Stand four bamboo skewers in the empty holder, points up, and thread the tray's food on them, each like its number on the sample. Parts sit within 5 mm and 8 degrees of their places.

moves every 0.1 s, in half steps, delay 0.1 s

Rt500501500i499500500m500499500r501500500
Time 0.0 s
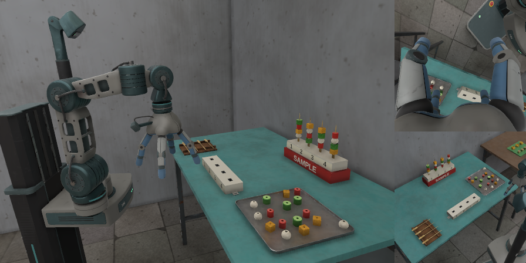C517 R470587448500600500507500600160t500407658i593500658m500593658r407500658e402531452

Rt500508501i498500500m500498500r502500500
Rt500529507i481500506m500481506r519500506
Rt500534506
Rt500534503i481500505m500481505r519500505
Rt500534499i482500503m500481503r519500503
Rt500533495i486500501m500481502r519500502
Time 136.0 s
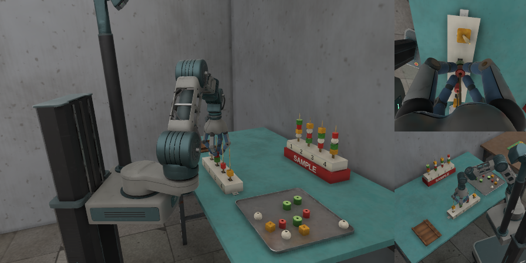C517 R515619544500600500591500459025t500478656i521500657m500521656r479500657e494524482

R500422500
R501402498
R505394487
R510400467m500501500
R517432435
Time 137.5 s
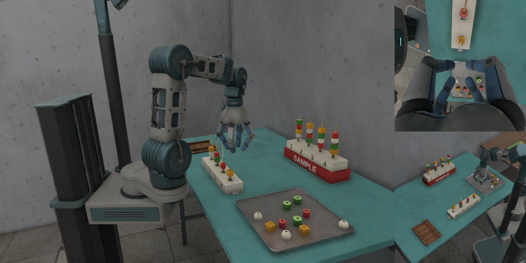C517 R531596488500600501591500459040t500471657i530500657m500529657r470500657e481512442

R527558406
R525564410
R524568412
R523570413e520514488
R523572418e525520486
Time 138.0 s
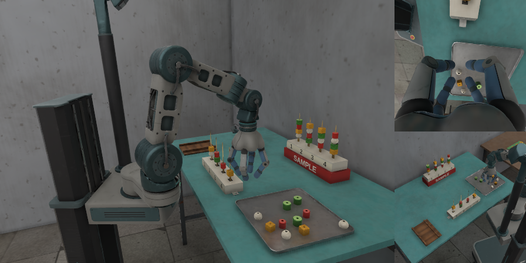C517 R538612464500600500591500459040t500471657i530500657m500530657r470500657e481513436

R521574428
R516574441
R512564463
R505548482
R500526496
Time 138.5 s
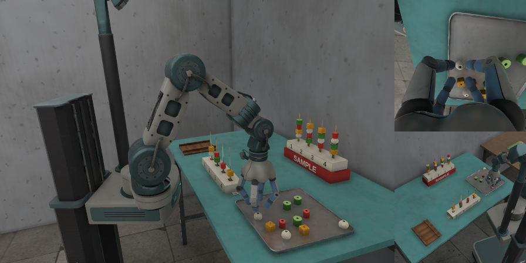C517 R542631449500600500591501459040t500471657i530500657m500530657r470500657e490518434

hold
R500500500
hold
R500502500
R502514501
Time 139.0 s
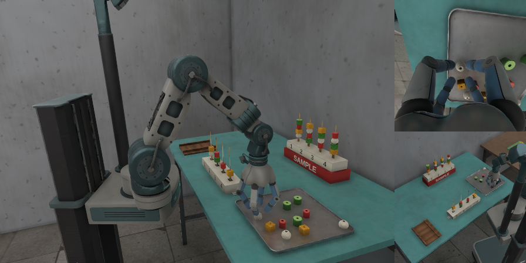C517 R542633448500600500591500459040t500471657i530500657m500530657r470500657e491519434

R504528502
R502534501
R502528501
R500516500
hold
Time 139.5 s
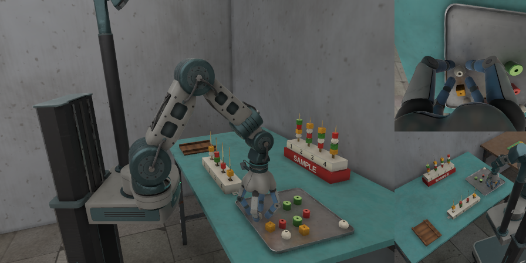C517 R543640449500600500591500459040t500471657i530500657m500530657r470500657e496521435

hold
hold
Rt500510500i489500500m500489500r511500500
Rt500502499i497500499m500496499r503500499
Rt500503500i497500500m500497500r503500500
Rt500504500i496500500m500495500r504500500
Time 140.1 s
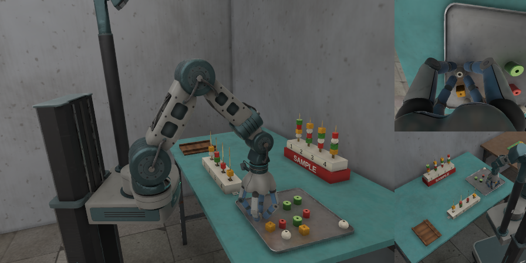C517 R543640448500600500591500459029t500476657i524500657m500524657r476500657e496522435

Rt500503501i497500501m500496501r503500501
Rt500504500i496500500m500496500r504500500
Rt500501500i499500500r501500500
Rt500504498i494500497m500494497r506500497
Rt500506497i491500496m500490496r509500496
Rm500491496
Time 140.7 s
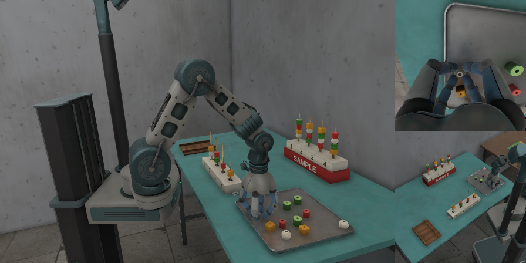C517 R543640448500600500591500459022t500479657i521500657m500520657r479500657e496522435

R500488500
R500468500t500504499i496500498m500495497r505500498
R496440507t500503499i497500499m500496498r504500499
R495416520
R489406539499500502500m500495498
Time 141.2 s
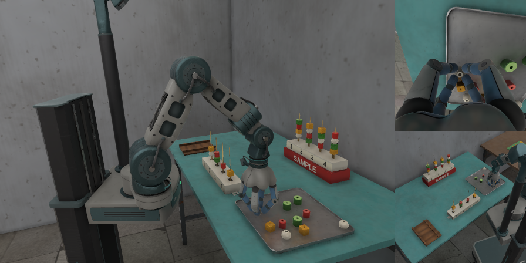C517 R543633449500600500591500459019t500481657i519500656m500518656r480500656e492519434

R483414561i495500498r506500497
R479422577t500504498m500493497
R478426583i494500497r507500497
R476426584r506500497
R476428584
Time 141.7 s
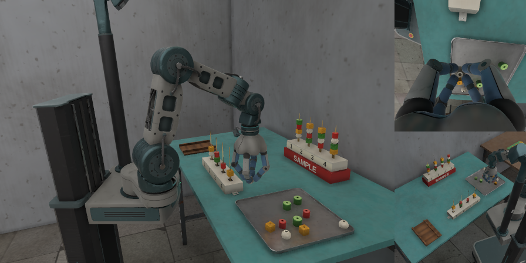C517 R538611465500600500591500459018t500481656i518500656m500518656r481500656e481513436

R477430587
R476436588
R474442592
R474450597
R472458600
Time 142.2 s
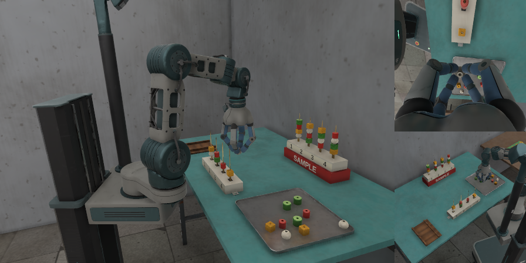C517 R531593488500600500591500459018t500481656i518500656m500518656r481500656e480511440

R470468604
R470478604
R470486604e525514562
R475492590t500503499i496500499m500494498r505500498
R481498564i497500499m500495498r504500498
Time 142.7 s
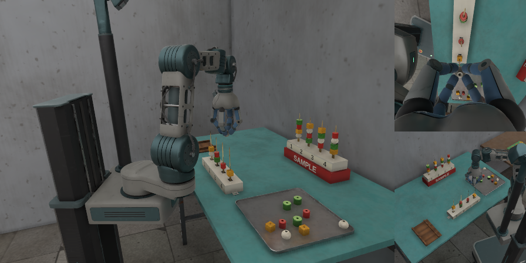C517 R523585516500600499591500459018t500481656i518500656m500518656r481500656e486513454

R489502539t500502499m500496498
R496502516r503500499
hold
hold
hold
